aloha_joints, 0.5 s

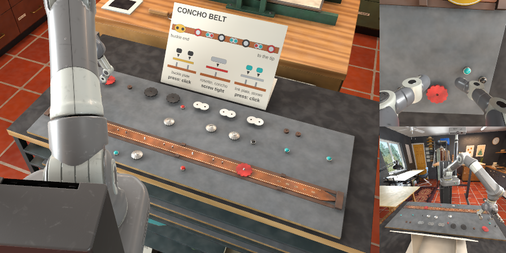R joints -12 54 7 73 -23 63 -69, 705 186 83, -1 0 -100, 31 95 0, 40, tips 0 -33 176, 30 121 160, 0 30 178, -30 121 160. Torso joints 829. Base. Camera -344 -231 958, 69 5 -73, 7 -100 1
[-0.212, 0.936, 0.115, 1.281, -0.410, 1.096, -1.206, 0.26, 0.000, -0.033, 0.176, 0.030, 0.121, 0.160, 0.000, 0.030, 0.178, -0.030, 0.121, 0.160, 0.829, 0.000, 0.000, 0.000]

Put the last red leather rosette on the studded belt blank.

[-0.166, 1.081, 0.105, 1.034, -0.442, 1.211, -1.319, 0.25, 0.000, -0.031, 0.176, 0.030, 0.124, 0.157, 0.000, 0.029, 0.177, -0.030, 0.124, 0.157, 0.830, 0.000, 0.000, 0.000]
